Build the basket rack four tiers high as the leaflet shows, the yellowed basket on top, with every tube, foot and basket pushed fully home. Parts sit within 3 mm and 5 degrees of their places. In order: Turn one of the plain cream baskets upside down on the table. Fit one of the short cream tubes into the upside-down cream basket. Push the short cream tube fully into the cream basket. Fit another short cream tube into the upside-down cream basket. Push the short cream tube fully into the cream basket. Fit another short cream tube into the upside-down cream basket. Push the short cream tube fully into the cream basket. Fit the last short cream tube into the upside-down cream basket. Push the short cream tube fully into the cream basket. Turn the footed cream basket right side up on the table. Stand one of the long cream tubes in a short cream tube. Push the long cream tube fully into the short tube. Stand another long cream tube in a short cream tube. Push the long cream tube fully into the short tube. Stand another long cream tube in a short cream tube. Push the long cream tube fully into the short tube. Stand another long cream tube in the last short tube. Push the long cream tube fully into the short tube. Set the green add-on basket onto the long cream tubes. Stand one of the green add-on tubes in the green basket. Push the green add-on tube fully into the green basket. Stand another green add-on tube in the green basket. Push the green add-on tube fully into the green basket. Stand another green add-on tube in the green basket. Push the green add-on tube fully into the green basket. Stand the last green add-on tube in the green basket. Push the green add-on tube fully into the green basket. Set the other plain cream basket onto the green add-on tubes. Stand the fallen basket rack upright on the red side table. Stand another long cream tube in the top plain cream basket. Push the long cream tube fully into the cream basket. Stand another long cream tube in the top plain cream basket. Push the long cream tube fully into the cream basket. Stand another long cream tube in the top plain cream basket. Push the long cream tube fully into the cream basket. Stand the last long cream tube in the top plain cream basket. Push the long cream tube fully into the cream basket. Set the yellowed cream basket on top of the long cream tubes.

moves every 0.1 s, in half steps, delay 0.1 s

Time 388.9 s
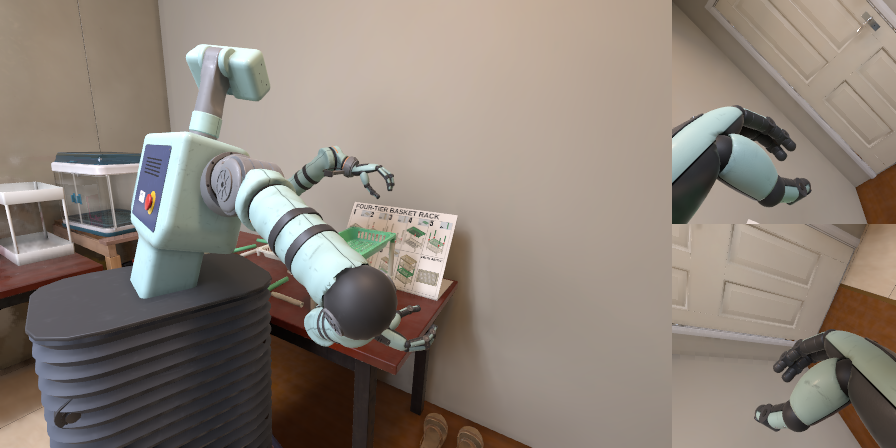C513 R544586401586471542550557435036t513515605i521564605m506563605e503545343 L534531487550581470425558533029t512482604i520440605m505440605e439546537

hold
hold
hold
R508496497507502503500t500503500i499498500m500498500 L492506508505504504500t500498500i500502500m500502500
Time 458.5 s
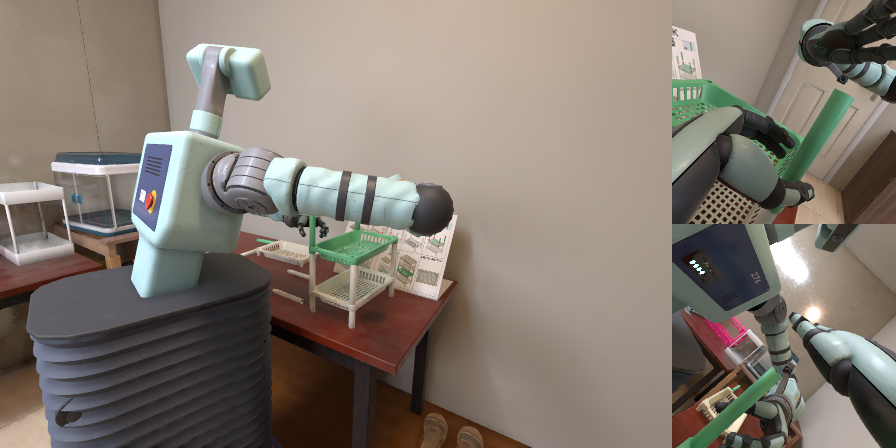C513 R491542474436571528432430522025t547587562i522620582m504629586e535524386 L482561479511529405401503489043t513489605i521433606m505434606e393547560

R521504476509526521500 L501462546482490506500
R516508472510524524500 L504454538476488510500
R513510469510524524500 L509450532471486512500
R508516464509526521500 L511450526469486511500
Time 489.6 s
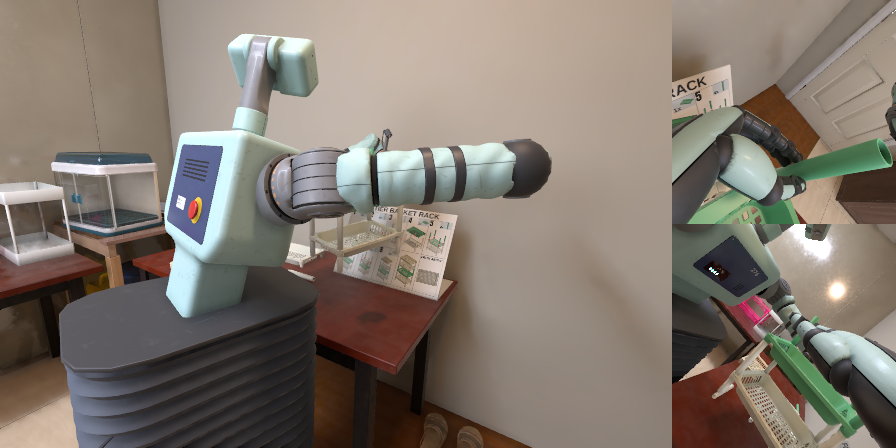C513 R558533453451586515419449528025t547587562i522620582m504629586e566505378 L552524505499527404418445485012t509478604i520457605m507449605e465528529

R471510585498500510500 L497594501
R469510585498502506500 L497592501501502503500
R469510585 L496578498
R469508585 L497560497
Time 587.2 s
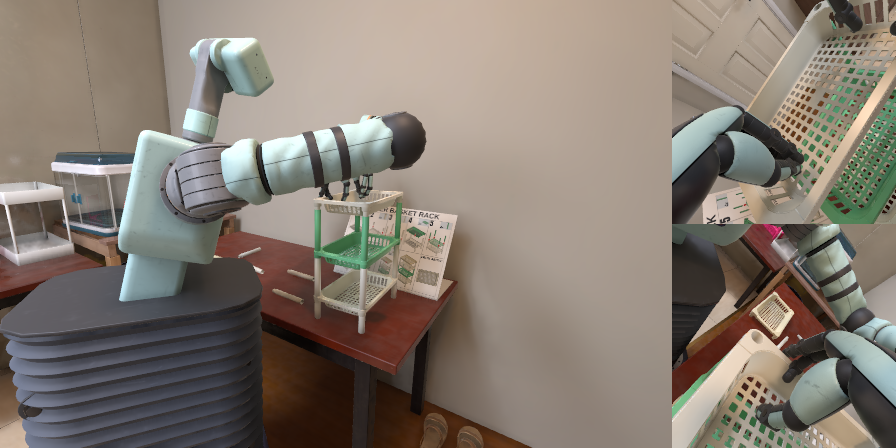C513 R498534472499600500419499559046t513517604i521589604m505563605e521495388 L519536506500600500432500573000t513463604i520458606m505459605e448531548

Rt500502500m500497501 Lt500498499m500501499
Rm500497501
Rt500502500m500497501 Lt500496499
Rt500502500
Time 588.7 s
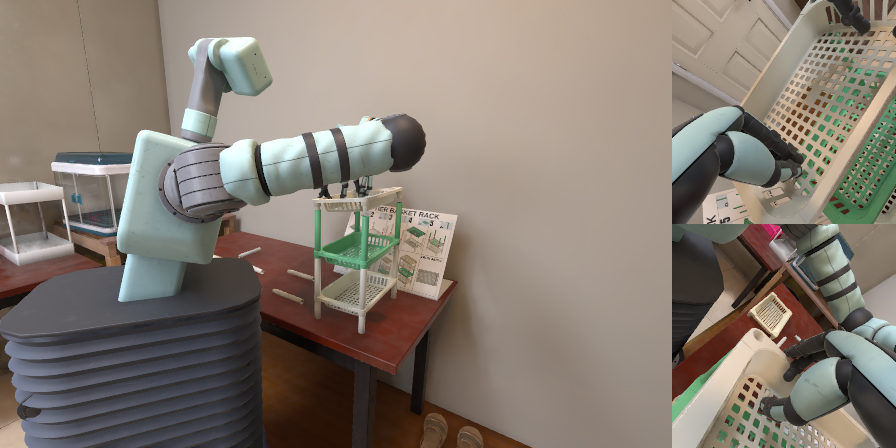C513 R498534472499600502419498559041t513524604i520590604m505564604e521496388 L519536506500600500432500573000t513465605i520458606m505458605e448531548

Rt500502500
hold
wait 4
Rt500499500i500497501m500500501
Rt500503499i500496502m500499501
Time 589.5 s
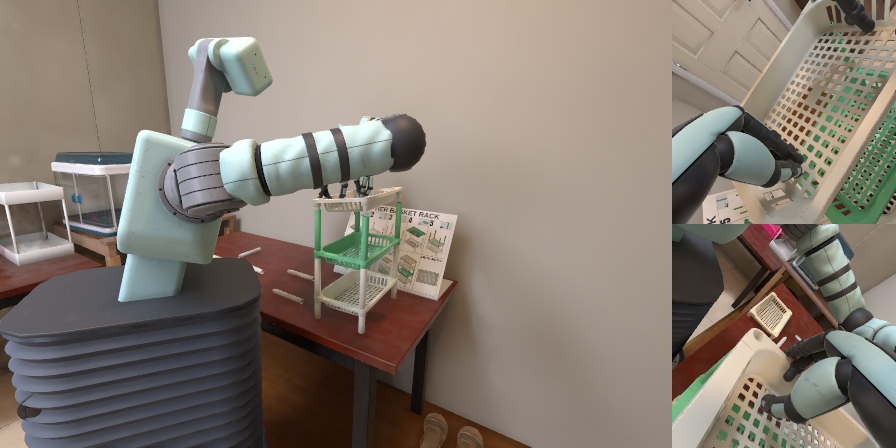C513 R498534472499600502419498559038t513526604i520590604m505564604e521496388 L519536505500600500432500573000t513465605i520458606m505458605e448531547

hold
hold
R502530494495500496500i500496501m500499500 L497508501
R505546493493500495500t500501499 L496516500499502502500
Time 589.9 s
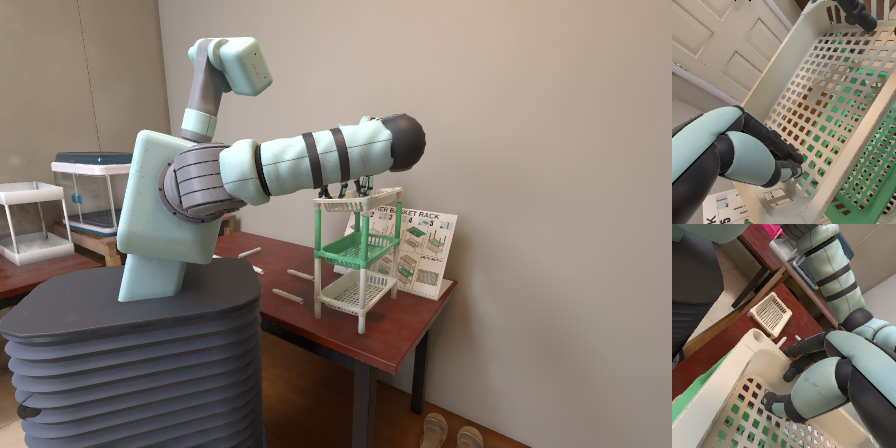C513 R498534473499600502419498559035t513528603i520589604m505563604e521496388 L519536505500600500432500573000t513465605i520458606m505458605e448531547

R506552496t500502499i500495502m500498501 L499518502
R508558497t500503499i500494502m500497502 L506518502
R504500500498500499500t500501500i500492503 L504496500
R504498500496500498500t499492501i500486503m501498503 L504494502t500496499
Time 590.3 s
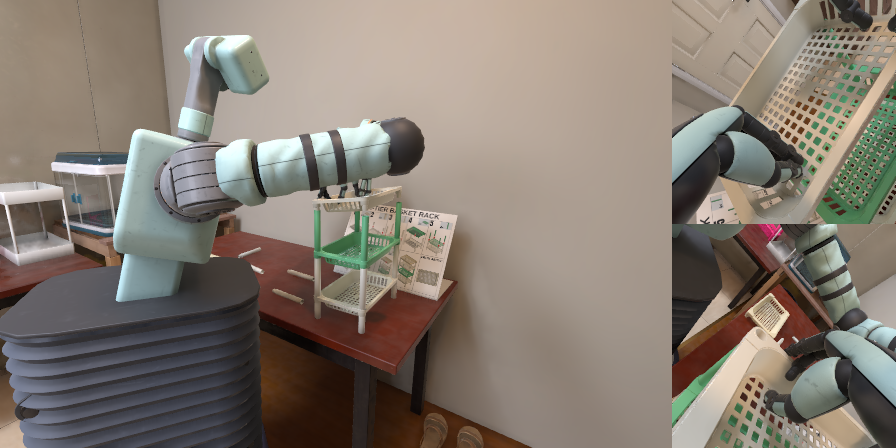C513 R498535472497600505419495559034t514531602i520590604m505564602e521498387 L518539505500600500433500574000t513465605i520459605m505459605e448533547

Rt499483502i500482502m501504502
Rt499482502i500482500m500506502
R497504497i499481500m500508502
R500508496495500496500t500494500i499480499m500510503
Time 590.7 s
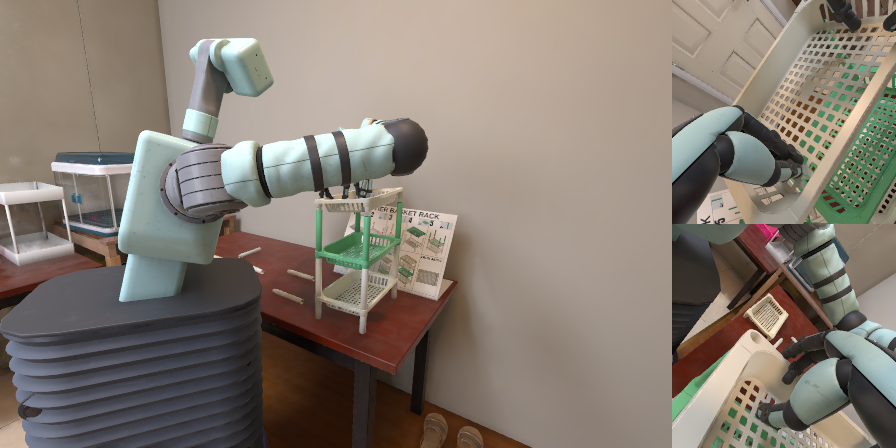C513 R498534473497600504419495559043t512515605i521582605m505559603e521498387 L519538506500600500433500574000t513465605i520458605m505458605e448532548

R500524494490500494500i498478499m500513504 L499496497501498498500t500497499
R501536492488498493500i498476498m500515504 L497498497
R503544493490498494500i498474498m500518504 L498506499
R509552495i498472497m501520505 L504516500
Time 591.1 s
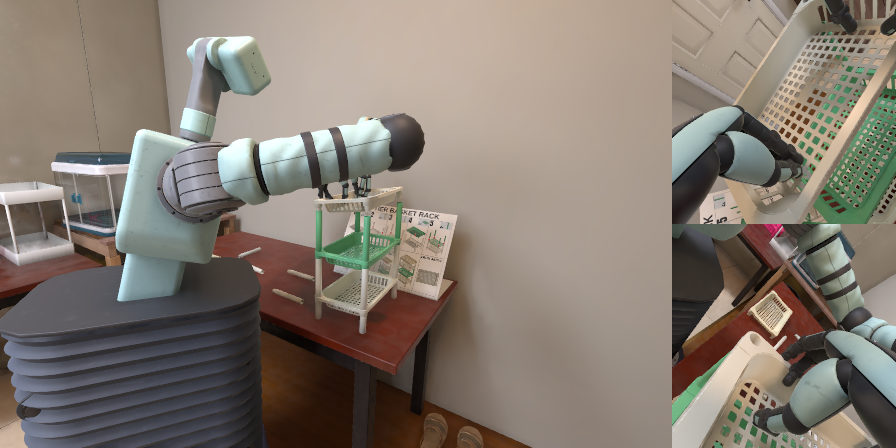C513 R497535473500600502419499559044t512511604i520579604m504557602e521496388 L518538505501600500432501573000t513465605i520458605m505458605e447532548

R507502499500500500500t500499500i498472497m501523505 L506502500
R505500498i498470496m502524505 L504496500
Ri498469496m502529505
Ri497469495m502532505
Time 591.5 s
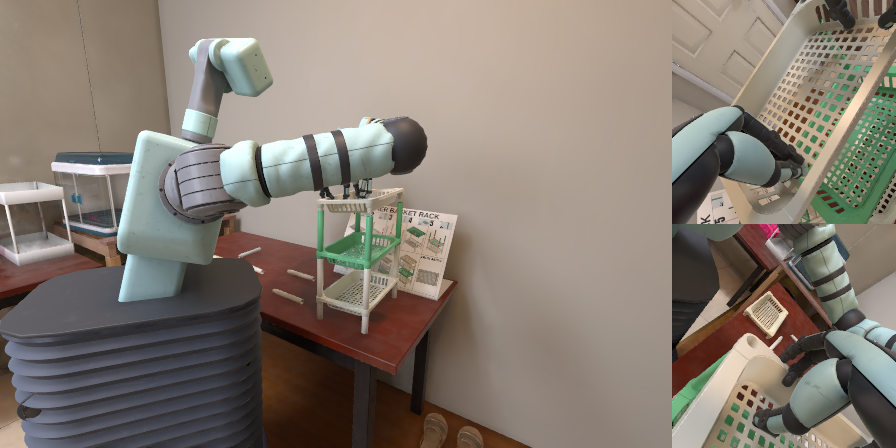C513 R498534473499600504420497560043t512511604i522576605m505557602e521497387 L519539506500600500432500574000t513465605i520459605m505459605e447532548

Ri496468494m502534504
Ri496466494m501536503 Lt500496499
R502514496496498500500i496465493m502538501 L501498498
R505532493492496499500i496464493m502540501 L503496499
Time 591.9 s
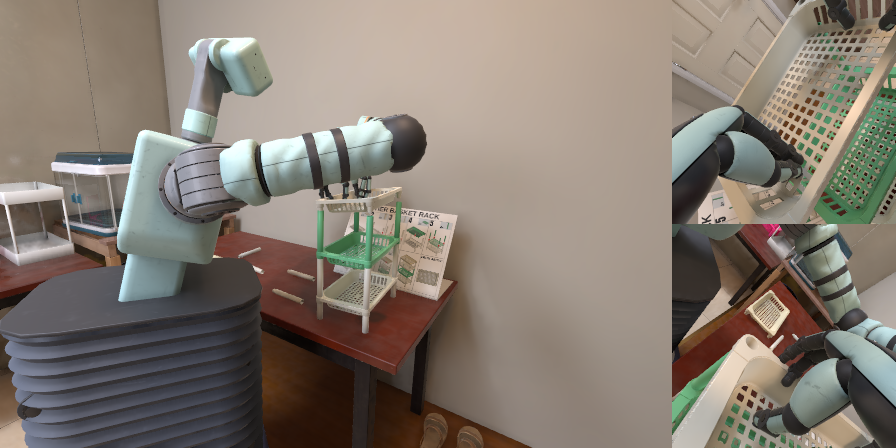C513 R497534473500600504420498560043t512511604i521576605m505557603e521496387 L518539506501600500432500573000t513465605i520458605m505459605e447532548

R508544492488496497500i496463492m502542500 L504498500t500497499
R508552492i496461491m502543499 L504508500
R510558496m502544499 L508516501
R506500500500500500500m503544499 L506496500
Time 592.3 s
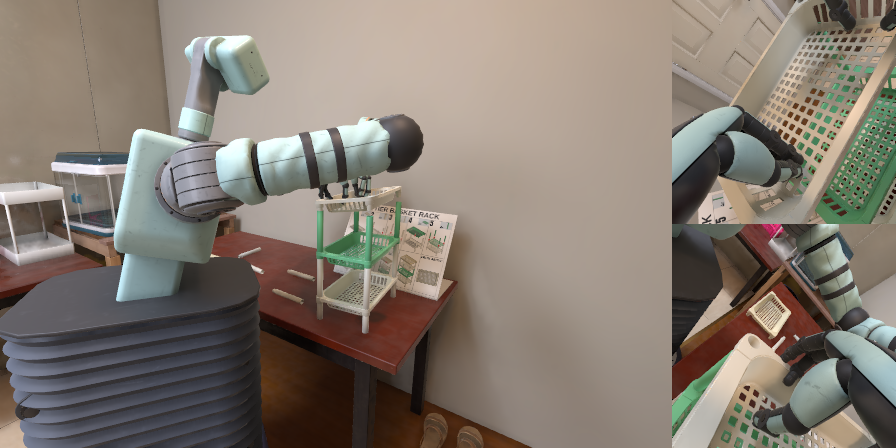C513 R497535473499600503419497559044t512511604i520577605m504558601e521497388 L518539505501600500432501573000t513465605i520459605m505459605e447533548

Rm503542500
Rm504542499
Rm503536498
Rm502535499
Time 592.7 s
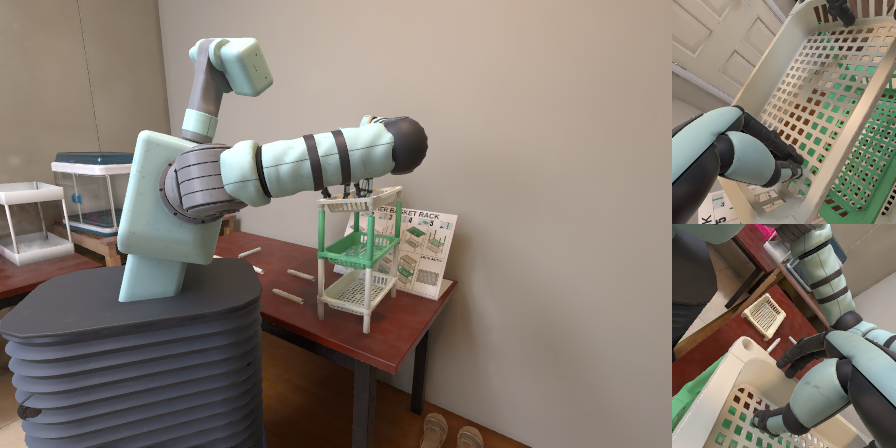C513 R498533473498600505420495559046t512511604i519568605m506571603e521497387 L519539506500600500432500574000t513465605i520459605m505459605e447532548

Rm499499501 Lt500496499
R501506498m498475504 L500506500
R501514503i501503502m498472503 L500524504
R500520506498500499500i501508504m499482500 L497530507
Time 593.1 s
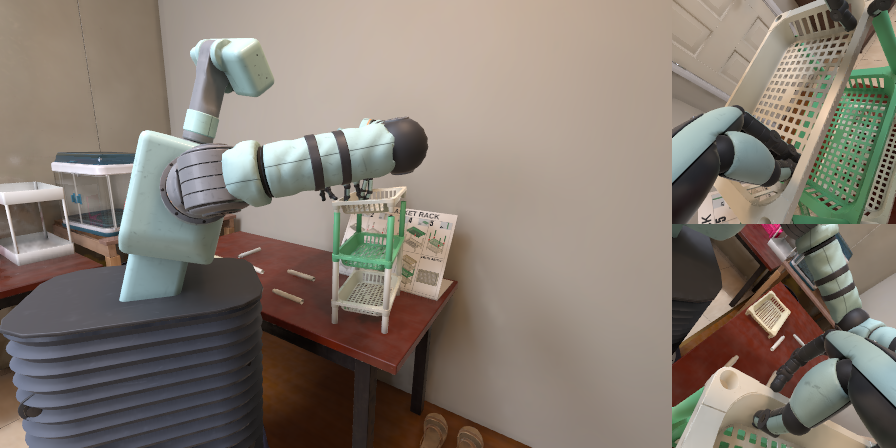C513 R498536473499600503419497559037t512510604i517538596m506582606e521497388 L519540506501600500432501574000t512464605i520458605m505459605e447532548

R494512508i502515506 L492528510t501493498i499504499m500503499
R491504505i502519506 L491526507t501488495i498506497m499506497
R491502496i502521505 L490524498t501486494i498507497m499507497
R495500487i501516503m500499500 L494526489t502484493i498508496m499507496
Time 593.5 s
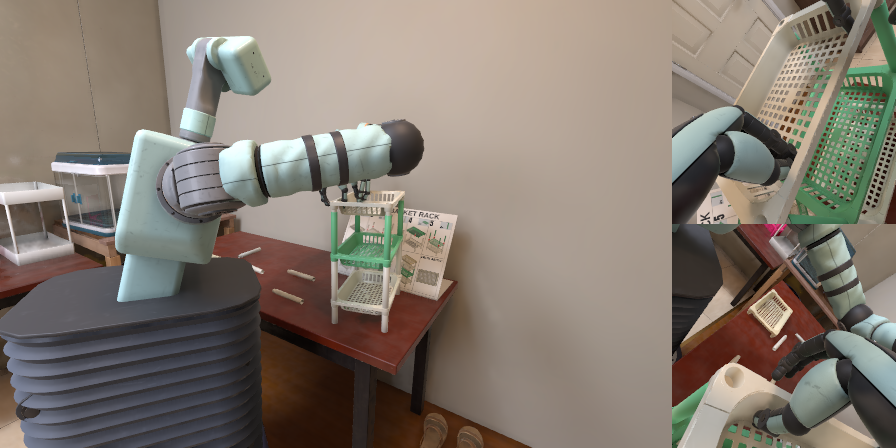C513 R496538474500600503419498559040t512510604i519556603m506569605e521498389 L518540507501600500432501573000t512463604i520459605m505459605e445533549

R501498483 L500524485t503478489i497510495m499510494
R509498484t501500500 L507522483t504478489
R515498489t502500500 L514522486t504476487i496511495m499511493
R516498498 L515522495t505475486i497512495m499512493
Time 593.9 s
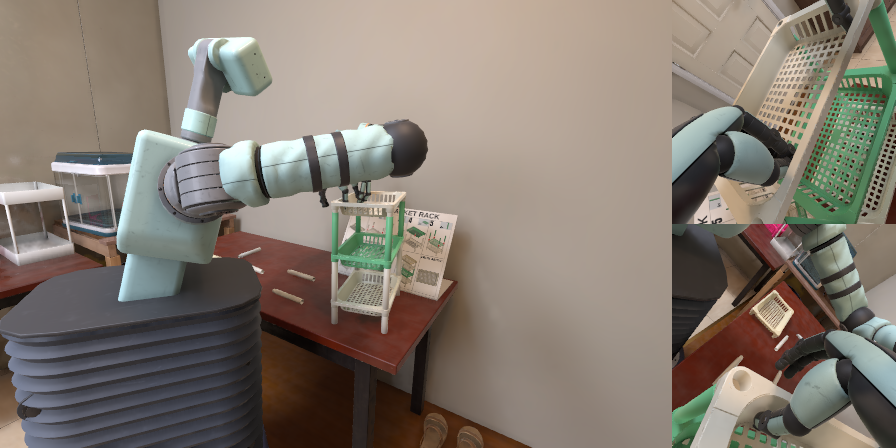C513 R497538471499600503419498559046t511510604i520568605m506569605e521499386 L518541504501600500432501573000t512460603i519461604m505460604e446533548

R514498508 L513520505
R510498513 L509520510t503481490i497507496m499509494
R501500513 L502520512t503486493i499506497m500507496
R494500508 L495520511t503483491i499508496m499508495
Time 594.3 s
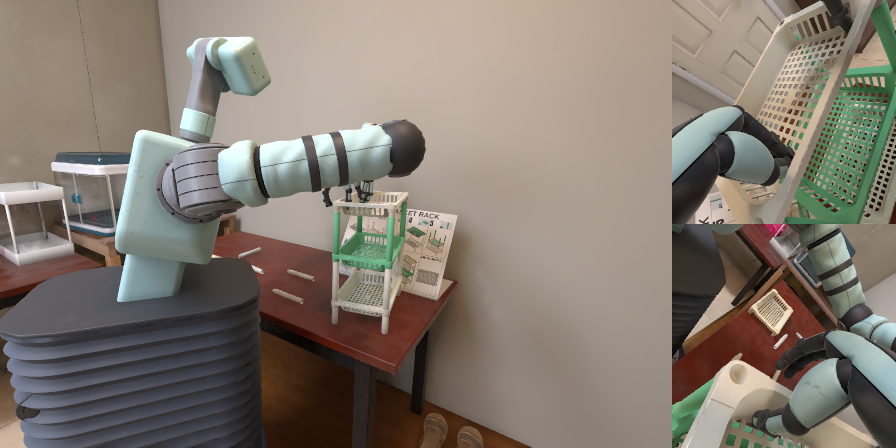C513 R499538473499600502419498559046t513510604i520569605m506569605e521499388 L520541505501600500432501574000t511460603i517461604m505460604e448533547

R491498501 L494520504t504480489i499510495m498510494
R493498495 L494520498t503478488m497511494
R497498497 L496520498t505476487i498511494m498512493
hold
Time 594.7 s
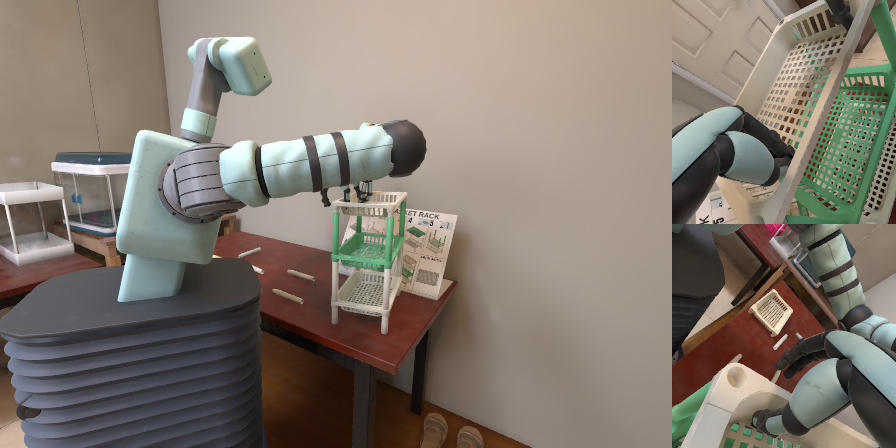C513 R498538473499600503419498559046t513510604i520569605m506569605e521499388 L519541505501600500432501573000t512459603i518462604m505460604e447533548

L497520501
Lt504478487i498510495
Lt504479488
Lm499511494
R502500501
R504500502
R502500501 Lt505477487m499512493
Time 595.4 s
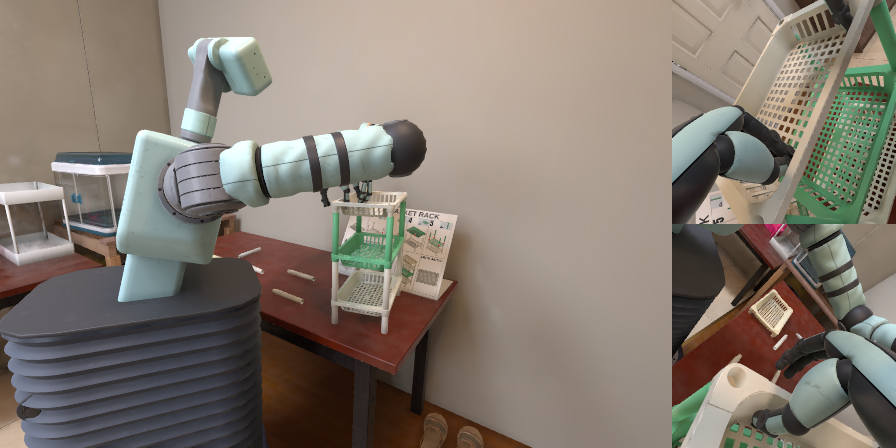C513 R498538473499600503419498559046t513510604i520569605m506569605e521499388 L519541505501600500432501573000t512458603i518462604m504460604e446534548

Li497511495m499514493
hold
R502500501
R503514503 L502526505
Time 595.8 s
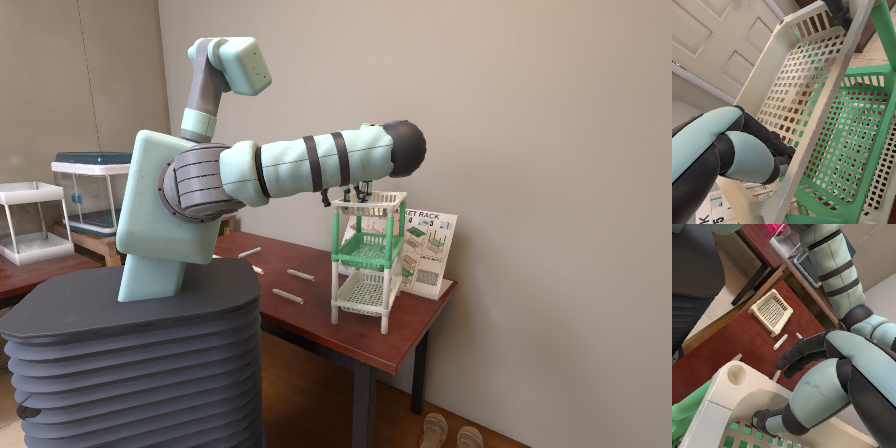C513 R498538473499600503419498559046t513510604i520569605m506569605e521499388 L519541505501600500432501573000t512459603i520463604m505460604e446533548

R503530508 L503532508m498514492
R500524511 L497534512
R494520510t499501500 L490532513
R492518503 L491532507
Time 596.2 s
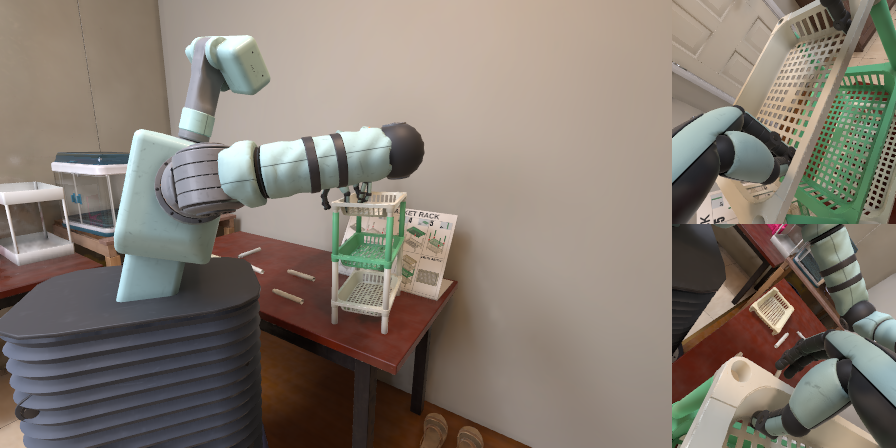C513 R498540474501600502419499559047t514509604i520569605m506569605e521500390 L518541506502600500432501573000t512459603i520463604m505460604e445534548

R493516495t498502501 L493530497
R501516487 L498528490e499522491
R507516483 L504528484
R514516486 L511528485
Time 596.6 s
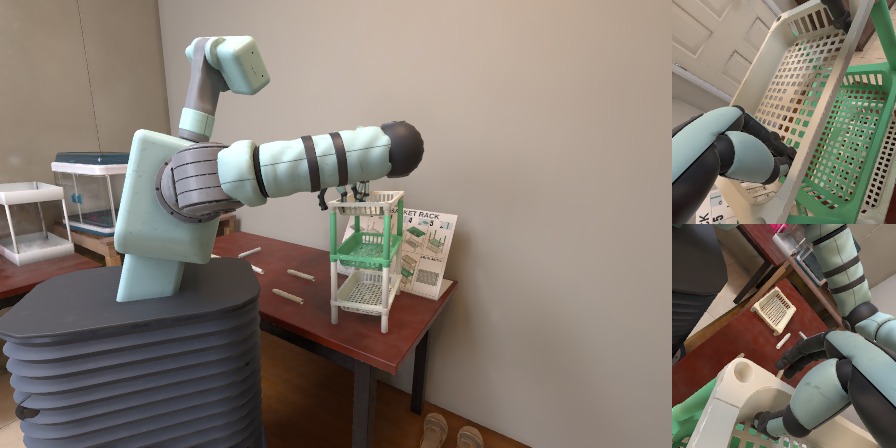C513 R496540473501600502419500559046t511510604i520569605m506569605e521499388 L517541506502600501432501573000t512459603i520463604m505460604e445535548

R518516492t502501501 L515528489
R518516503t503501501 L513528499
R515516511t503500501 L512528507t504476486
R508516512t503499501 L506528511
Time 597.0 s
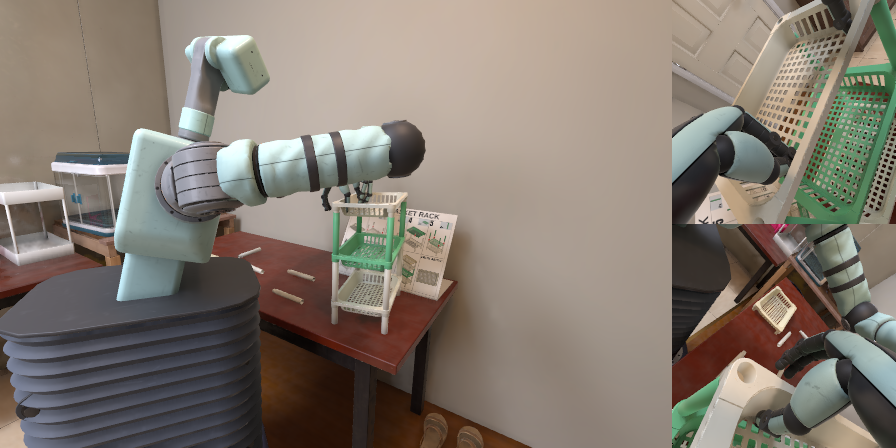C513 R499540472501600502419500559044t511512604i520569605m506569605e521499387 L519541505502600500432501573000t512459603i520463604m505461604e447535546

R500516511 L499528513
R498516506 L497528507
R496516498t500499501 L497528503
L497528501
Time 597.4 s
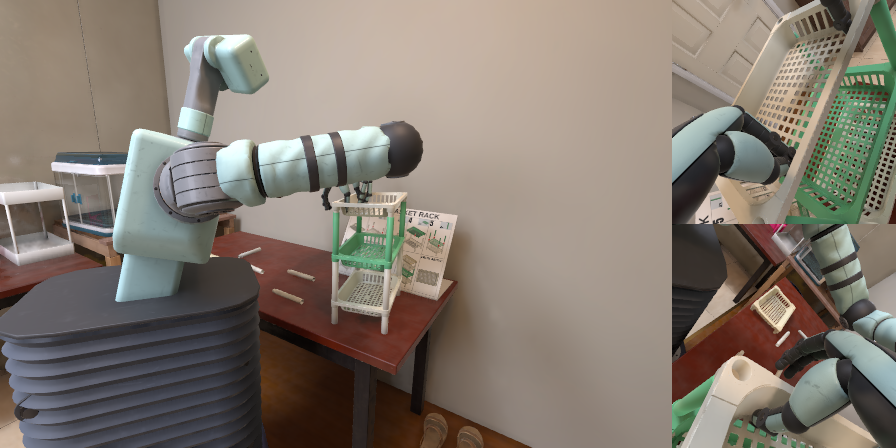C513 R499540473501600502420500559046t514510605i520569605m506569605e521499389 L519542505502600500432501573000t512459603i520463604m505461604e447535547

R500516500
Rt501500500
hold
Rt501501500
R502508501t501501500 L499518502
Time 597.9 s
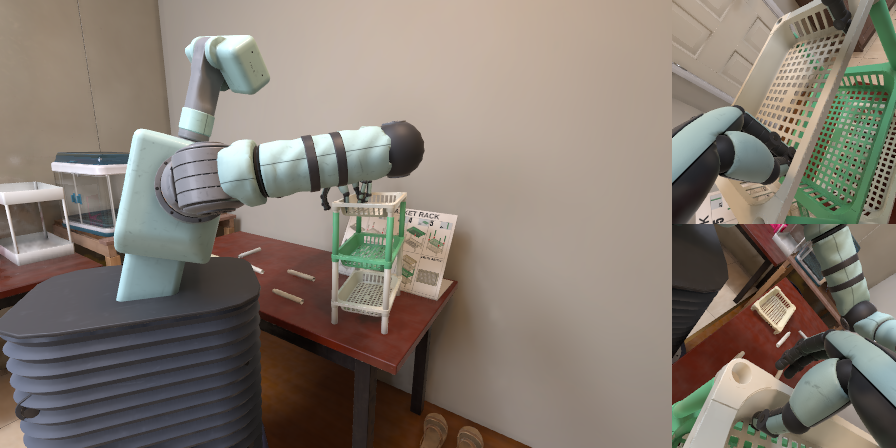C513 R498540473501600502419500559047t513509605i520569605m506569605e521499389 L519542505502600500432501573000t512459603i520463604m505461604e446535547

R502498501 L501504503
R502484501t501501500 L504488502
R502472496 L509474495
R511474485 L530474475t500503501i500496501m500498500
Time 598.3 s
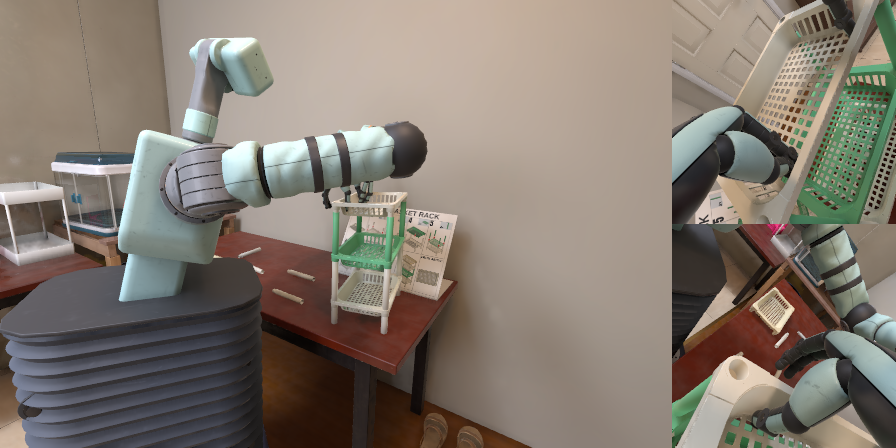C513 R499539473500600502419499559046t513510605i520569605m506569605e521499388 L520540506500600500432500573000t513459603i520463604m505461605e447533547

R526486474498500499500t499500500 L555484456t500504501
R548504463496498498500 L566498451t500501500i499498500m500499499
R561516458494498498500 L561510458t503478488i496510495m499511493
R557520463 L536514476500500500500t504475486i496513494m499513492
